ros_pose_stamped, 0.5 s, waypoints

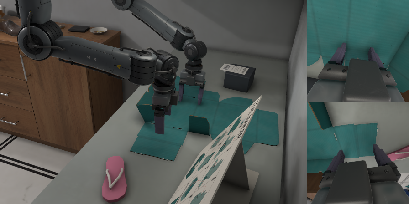R 360 -184 99, 1 7 -100, -7 -100 -7, 90. L 428 107 16, -2 -14 -99, -99 14 0, 70. Base. Camera 478 -994 670, -16 84 -52, 98 19 0
right_pose: {position: {x: 0.3598, y: -0.1840, z: 0.0989}, orientation: {x: -0.999, y: 0.034, z: -0.002, w: 0.034}}
right_gripper: {position: 0.0902}
left_pose: {position: {x: 0.4281, y: 0.1070, z: 0.0164}, orientation: {x: 0.654, y: -0.753, z: 0.045, w: 0.053}}
left_gripper: {position: 0.0697}
base: {forward: 0.0000, left: 0.0000, turn_left: 0.000}

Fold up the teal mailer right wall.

right_pose: {position: {x: 0.3576, y: -0.1916, z: 0.0689}, orientation: {x: -0.999, y: 0.021, z: -0.020, w: 0.037}}
left_pose: {position: {x: 0.4166, y: 0.1113, z: 0.0014}, orientation: {x: 0.654, y: -0.753, z: 0.035, w: 0.062}}
left_gripper: {position: 0.0700}
